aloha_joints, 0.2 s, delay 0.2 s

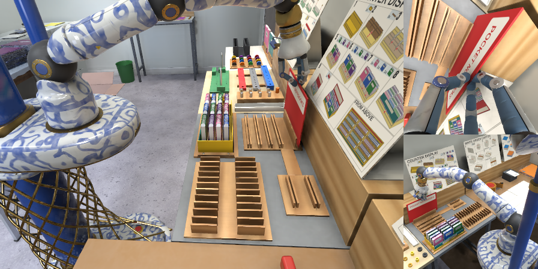R joints -1 63 38 45 -42 67 31, 739 150 189, 27 -1 -96, 96 -3 27, 0, tips 0 -9 146, 6 4 146, -4 4 147. Torso joints 575. Base. Camera 498 -624 507, -9 83 -55, 100 6 -6
[-0.009, 1.100, 0.666, 0.777, -0.729, 1.166, 0.536, 0.00, 0.000, -0.009, 0.146, 0.006, 0.004, 0.146, -0.004, 0.004, 0.147, 0.575, 0.000, 0.000, 0.000]

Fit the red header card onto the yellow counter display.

[0.038, 0.982, 0.739, 0.890, -0.710, 1.287, 0.572, 0.21, 0.000, 0.014, 0.131, -0.022, -0.013, 0.120, 0.025, -0.014, 0.119, 0.575, 0.000, 0.000, 0.000]
